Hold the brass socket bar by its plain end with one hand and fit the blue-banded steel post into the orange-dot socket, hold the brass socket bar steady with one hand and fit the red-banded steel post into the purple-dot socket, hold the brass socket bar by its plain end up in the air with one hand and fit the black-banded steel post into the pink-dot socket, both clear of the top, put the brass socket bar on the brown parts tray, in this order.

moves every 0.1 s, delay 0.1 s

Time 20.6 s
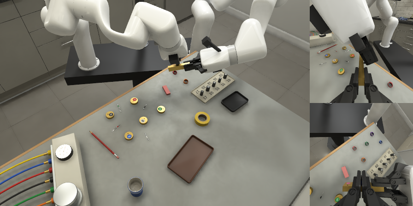C551 R521643426525586545597474497002e412598448 L531647420406534504504500600011e618597516

R499500501500501500500
R499500502
R500500502500501500500
R500500502
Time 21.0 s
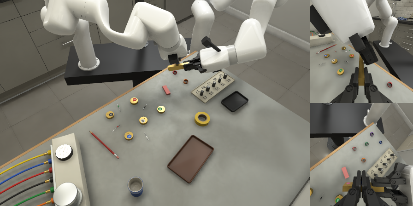C551 R521644426525586545596474496002e411598448 L531647420406534505505500600011e618597516

hold
hold
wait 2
R500500500500500500503
hold
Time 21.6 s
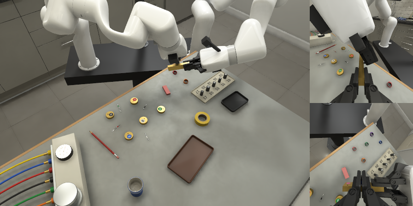C551 R521644426525586545596474496003e411598448 L531647420406534505506500600011e618597516

hold
hold
R500500499
R499497498
R498494496
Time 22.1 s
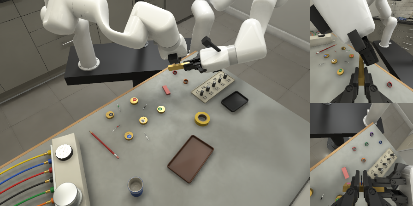C551 R521643426525586545596474496008e411598448 L531647420406534505506500600011e618597516

R495489493500502502500
R493487489500505504500e505496505
R488489485500513509500
R484495483499521514500
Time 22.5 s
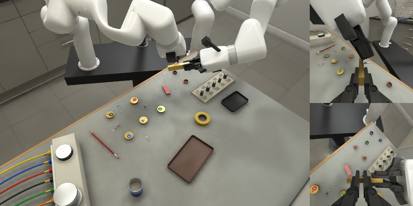C551 R518639423524587543597477491008e412597449 L531647420406534505506500600011e618597516

R480503480498530519500
R478510480497536522500e499491509
R476514480496539523500e497493507
R475514479495541522500e496494506
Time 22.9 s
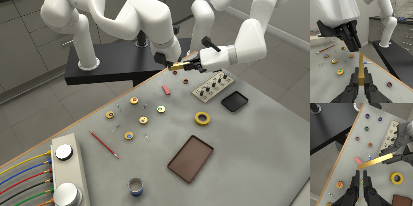C551 R510641415516593532587502450008e412593453 L531647420406534505506500600011e618597516

R475514478494543520500e494494506
R476514480492544518500e494493507
R476514480491544517500e494494507
R476513479489544515500e494494506
